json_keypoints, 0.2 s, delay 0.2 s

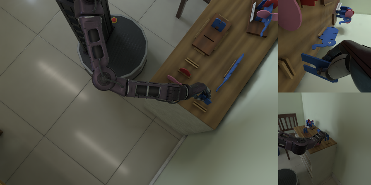R 638 -269 889, 76 -16 -63, 21 98 0, 2, tips 13 31 104, 18 45 105, 4 44 105, -11 42 102, -23 42 92. Base. Camera 450 -574 1948, -7 19 -98, 91 41 1
{"arm": {"points": [546.6, -249.3, 964.0, 635.6, -279.5, 888.6, 640.1, -258.5, 888.5], "thumb": [12.6, 30.5, 104.5], "index": [17.5, 45.1, 105.2], "middle": [3.6, 44.2, 104.9], "ring": [-10.6, 41.7, 102.1], "little": [-23.1, 42.0, 92.0]}, "base": [0.0, 0.0, 0.000]}

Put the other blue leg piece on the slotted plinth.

{"arm": {"points": [518.7, -162.5, 968.7, 609.2, -186.7, 893.0, 613.1, -166.7, 894.0], "thumb": [12.5, 33.1, 104.0], "index": [17.2, 43.2, 104.6], "middle": [3.6, 43.9, 104.8], "ring": [-10.6, 42.7, 102.1], "little": [-23.2, 41.9, 92.0]}}
